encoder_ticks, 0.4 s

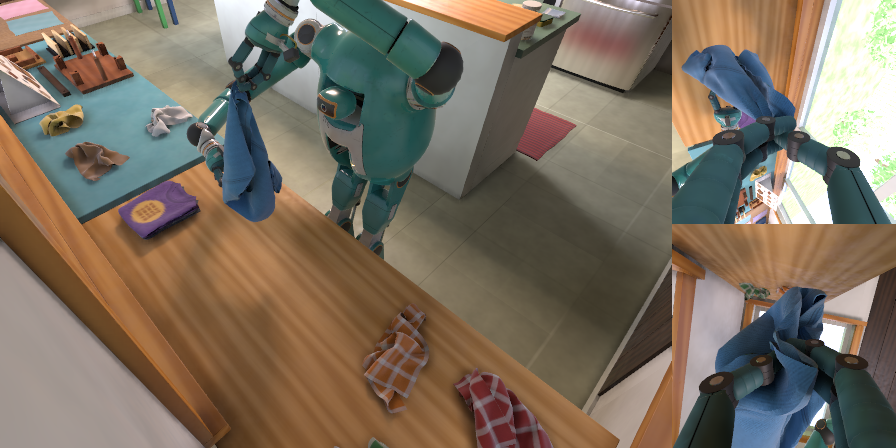R joints 49 40 -35 87 -60 53 9, 504 -4 994, 5 97 -24, -97 -1 -24, 0, tips 0 -6 142, 12 8 144, -12 7 144. L joints 126 61 -68 87 -77 86 60, 503 97 1348, 53 -27 -80, 84 7 53, 0, tips 0 -2 140, 12 3 141, -12 -5 145. Torso joints 486. Base. Camera 884 777 1761, -46 -49 -74, -72 69 0
2607,2501,1644,3033,1369,2653,2151,0,0,-6,142,12,8,144,-12,7,144,3477,2747,1274,3042,1174,3023,2728,0,0,-2,140,12,3,141,-12,-5,145,486,0,0,2048

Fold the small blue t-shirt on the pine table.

2649,2551,1646,3092,1311,2663,2104,0,0,14,130,12,-9,136,-12,-10,136,3438,2796,1285,3080,1188,3004,2713,0,0,-18,129,12,14,135,-12,14,134,486,0,0,2048
